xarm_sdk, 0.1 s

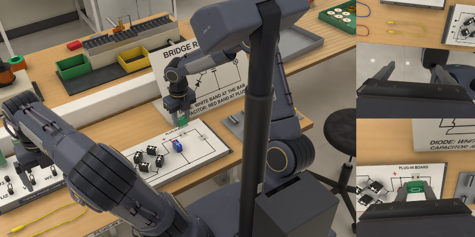R 495 -91 91, -1 0 -100, 5 -100 0, 39. L 287 393 290, 0 0 -100, 0 -100 0, 110. Base. Camera -459 377 1015, 68 -33 -65, -49 -87 -8
right.set_servo_cartesian([494.7, -91.2, 91.0, -180.0, 0.3, 3.1])
right.set_gripper_position(301)
left.set_servo_cartesian([287.0, 392.8, 289.6, -180.0, 0.1, 0.0])
left.set_gripper_position(850)
base.move(0.0, 0.0, 0.0)

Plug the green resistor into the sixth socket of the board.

right.set_servo_cartesian([495.2, -89.8, 82.2, -180.1, 0.3, 0.0])
right.set_gripper_position(226)
base.move(0.1, 0.1, 0.0)
